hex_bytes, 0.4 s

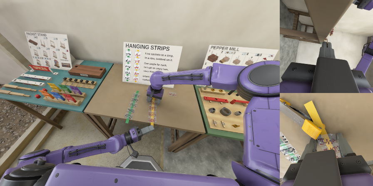R 94 533 372, 0 100 1, 95 0 -32, 59. L 67 545 191, 92 0 38, 0 -100 1, 2. Base. Camera 1307, 0 76 64, 100 0 0

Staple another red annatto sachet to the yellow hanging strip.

8067FC802800800800758800800800800800800FFF800800800
